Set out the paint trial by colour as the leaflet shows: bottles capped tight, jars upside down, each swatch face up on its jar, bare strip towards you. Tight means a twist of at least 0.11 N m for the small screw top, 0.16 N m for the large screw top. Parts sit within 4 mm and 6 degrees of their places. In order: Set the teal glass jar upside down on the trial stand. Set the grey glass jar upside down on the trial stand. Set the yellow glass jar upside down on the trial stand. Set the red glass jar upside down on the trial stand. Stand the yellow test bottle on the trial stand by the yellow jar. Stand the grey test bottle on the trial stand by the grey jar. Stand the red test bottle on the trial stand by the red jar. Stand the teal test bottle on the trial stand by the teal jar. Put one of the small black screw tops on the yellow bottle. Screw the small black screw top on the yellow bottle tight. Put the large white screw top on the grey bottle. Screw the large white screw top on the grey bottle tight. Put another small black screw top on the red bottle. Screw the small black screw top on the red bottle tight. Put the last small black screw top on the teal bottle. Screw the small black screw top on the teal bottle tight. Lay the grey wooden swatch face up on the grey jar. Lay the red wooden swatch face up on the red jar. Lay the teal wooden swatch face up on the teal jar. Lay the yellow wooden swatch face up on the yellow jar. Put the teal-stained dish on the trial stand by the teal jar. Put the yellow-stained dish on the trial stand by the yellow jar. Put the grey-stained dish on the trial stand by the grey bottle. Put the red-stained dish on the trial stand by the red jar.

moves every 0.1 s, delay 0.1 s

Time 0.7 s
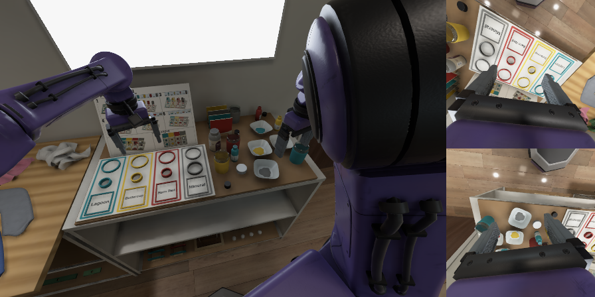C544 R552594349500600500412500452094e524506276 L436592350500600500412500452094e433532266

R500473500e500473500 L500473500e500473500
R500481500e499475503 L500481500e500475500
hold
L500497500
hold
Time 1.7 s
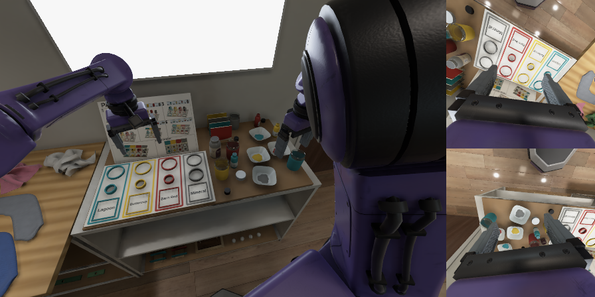C544 R553595350500600500413500451094e525508277 L436593350500600500412500452094e433533266

R522528528500491500500
R529536536500488500500
R533542541500486500500
R534544542501485500500e530518559
R534544542501485500500
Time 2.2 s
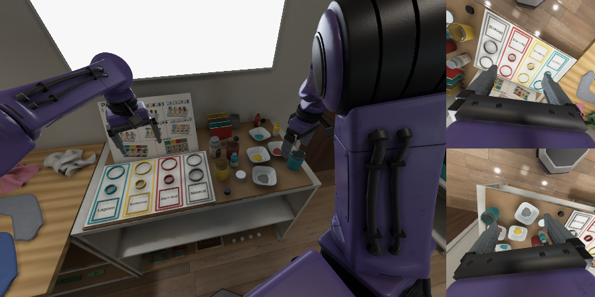C544 R563609364499600499422499437094e535511298 L436593350500600500412500452094e433533266

R535543542501485499500
R535543543501485499500
R535544543501485499500
R534543542501486500500
R532541540501486500500
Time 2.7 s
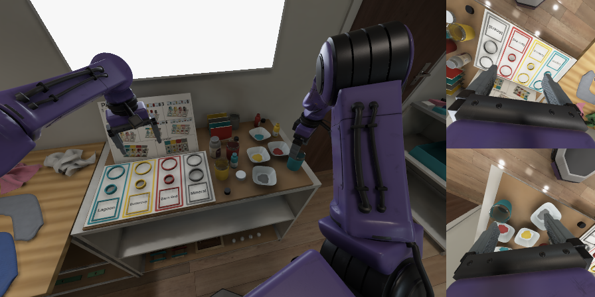C544 R577627381500600499437499422094e549524319 L436593350500600500412500452094e433533266

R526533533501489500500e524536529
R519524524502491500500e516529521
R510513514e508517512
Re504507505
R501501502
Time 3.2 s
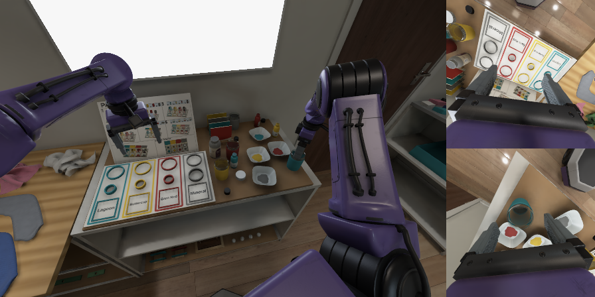C544 R585637391499600500447500415094e556535328 L436593350500600500412500452094e433533266

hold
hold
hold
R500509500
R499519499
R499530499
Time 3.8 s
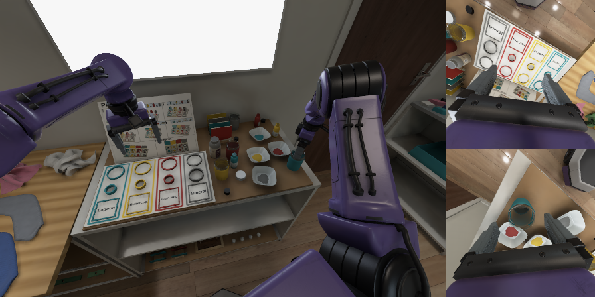C544 R585640391500600500447500415094e556537329 L436593350500600500412500452094e433533266

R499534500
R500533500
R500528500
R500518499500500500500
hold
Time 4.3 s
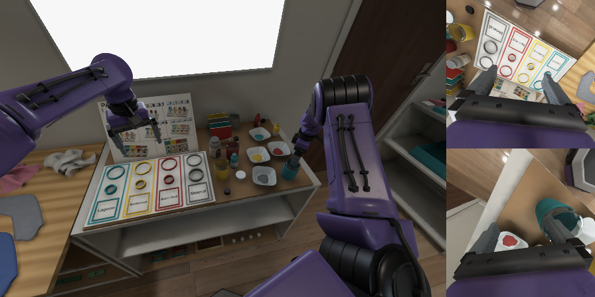C544 R585652391500600500447500415094e558544332 L436593350500600500412500452094e433533266

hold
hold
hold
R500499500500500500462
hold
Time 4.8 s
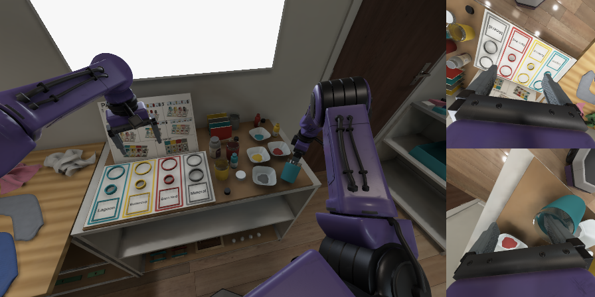C544 R585653391500600500447500415090e558544333 L436593350500600500412500452094e433533266

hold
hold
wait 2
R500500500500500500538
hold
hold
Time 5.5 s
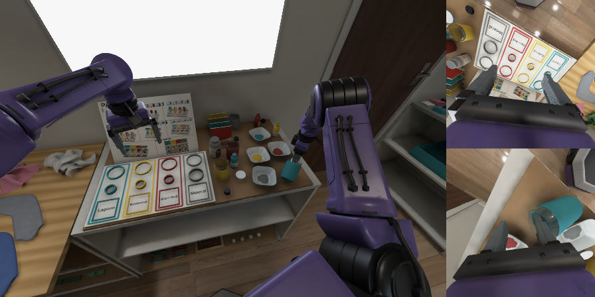C544 R585653391500600500447500415073e558544333 L436593350500600500412500452094e433533266

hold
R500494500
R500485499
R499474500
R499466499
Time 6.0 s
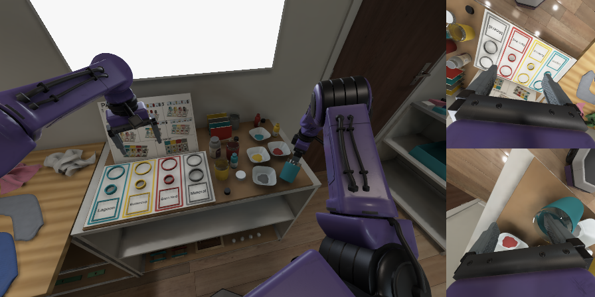C544 R585651391500600500447500415094e557542331 L436593350500600500412500452094e433533266

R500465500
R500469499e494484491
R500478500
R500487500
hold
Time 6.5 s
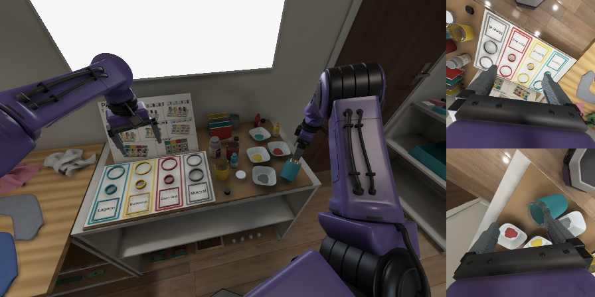C544 R585638391500600500447500415094e556535328 L436593350500600500412500452094e433534266

hold
hold
R496503493500504500500
R491506486500509500500
R485510478500514500500
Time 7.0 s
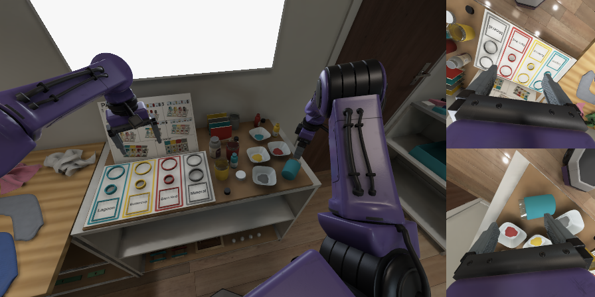C544 R584638389500600500444500417094e555534327 L436593350500600500412500452094e433533266

R482511474500517500500
R481512472500519500500
R482511472500519500500
R485510475500516500500
R488508481500516500500
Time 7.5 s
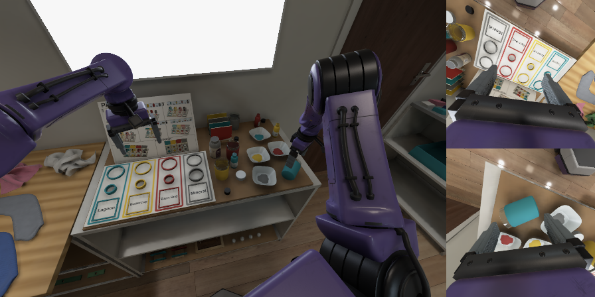C544 R577643379500600501425500434094e548530325 L436593350500600500412500452094e433534266

R492505489499530500500
R496502495499549500500e479506502
R499501498499564500500e476510504
R499500499500570500500
R500500500500571500500
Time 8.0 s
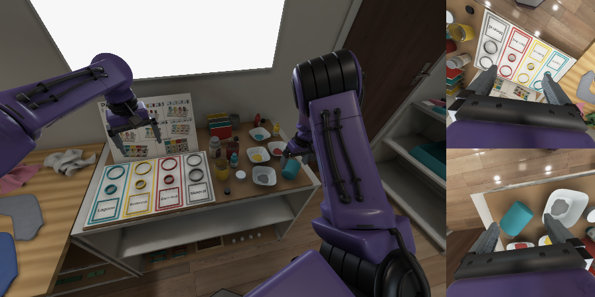C544 R575644376500600500400500495094e540532325 L436593350500600500412500452094e433533266

R500500500500568500500e481510503
R500500500500549500500
R500500500
hold
hold
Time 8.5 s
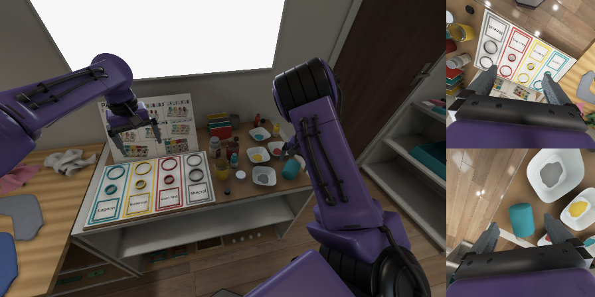C544 R575645376500600500417500556094e535535326 L436593350500600500412500452094e433533266

hold
R499509499
R499519499
R499529499
R500534500
R500536500e506522513
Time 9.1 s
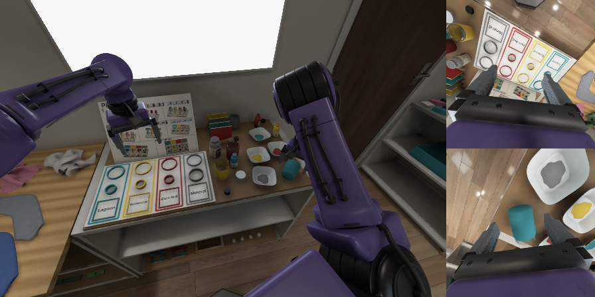C544 R575651375500600499417500555094e537539329 L436593350500600500412500452094e433533266

R500536499e504523512
R500532499
R500527499
R499517500501500500500
R500509500
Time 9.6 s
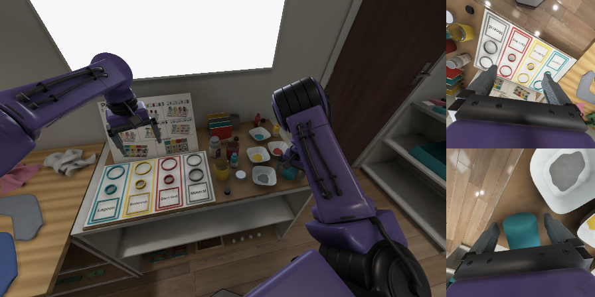C544 R575664375500600499417501555094e539547333 L436593350500600500412500452094e433533266

hold
hold
hold
R500499500500500500462
hold
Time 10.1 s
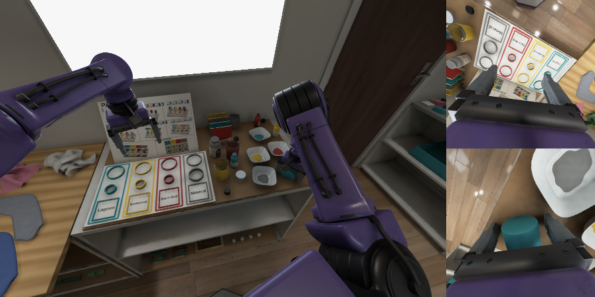C544 R575666375500600500417500555092e539547333 L436593350500600500412500452094e433533266

hold
hold
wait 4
R500487500
R500472500
R499452500
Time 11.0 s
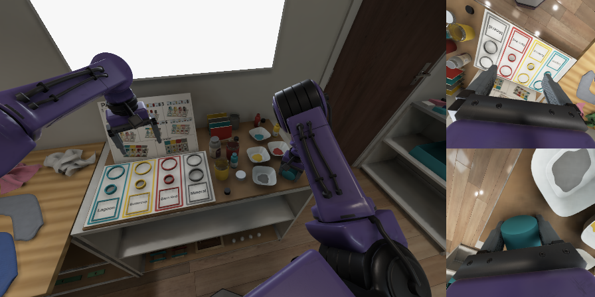C544 R575662375500600500417500555064e538545332 L436593350500600500412500452094e433533266

R500439499e488465479
R499432499e486464475
R500432499e487466474
R500443499
R500457500
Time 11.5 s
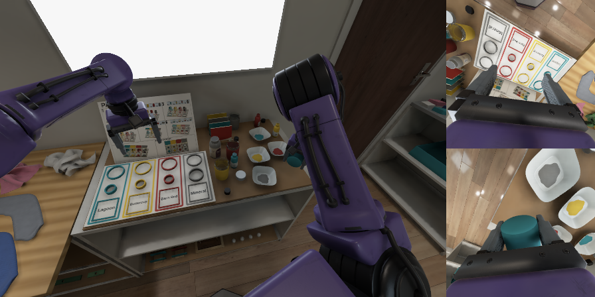C544 R575637376500600501417500555064e534531322 L436593350500600500412500452094e433534266

R501475499
R500488500
hold
hold
hold
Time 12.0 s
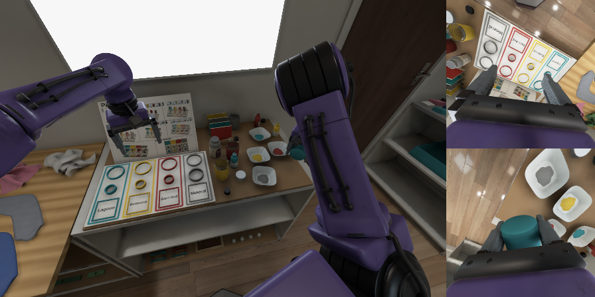C544 R575631375500600500417500556064e533528319 L436593350500600500412500452094e433533266

hold
B500500497
B498500489
B496500476
R502499499 B493500462
L503499499 B491500449
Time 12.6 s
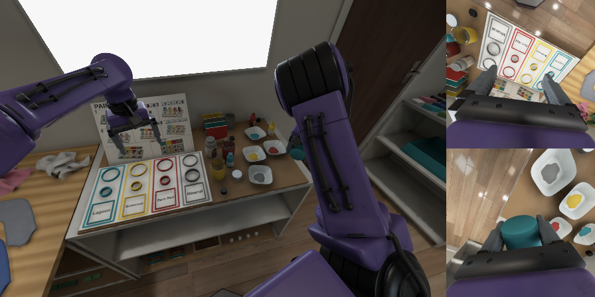C544 R575631375501600500417500555064e534528319 L436593350500600500412500452094e433533266

R504500498 L504499499 B489501439
B488501431
B487501425
L500499500 B486501421
R500498499 B486501418
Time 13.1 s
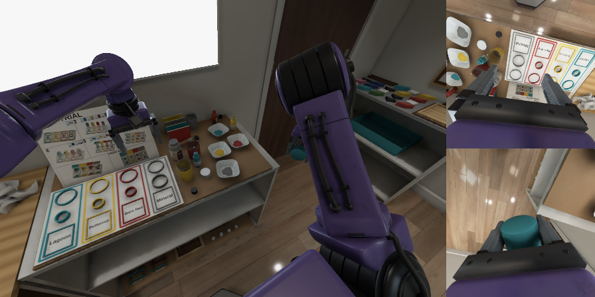C544 R575631375500600500417500555064e534528319 L437593350500600500412500452094e433534266

B486501419
L501500499 B486501421
B487501426
L499500499 B488501433
B490501442
